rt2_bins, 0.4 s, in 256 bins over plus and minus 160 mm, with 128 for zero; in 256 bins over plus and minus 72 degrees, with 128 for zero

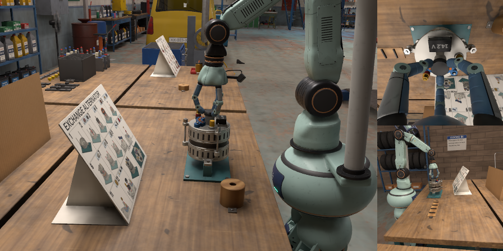R 331 22 199, 3 -2 -100, 52 86 0, 33, tips 0 -24 145, 21 11 146, -21 12 145. Base. Camera 338 1166 536, 5 -94 -32, -100 -6 3

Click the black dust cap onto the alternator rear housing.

0 128 128 123 128 128 128 224 128 128 128 127 129 127 128 128 128 128 128 128
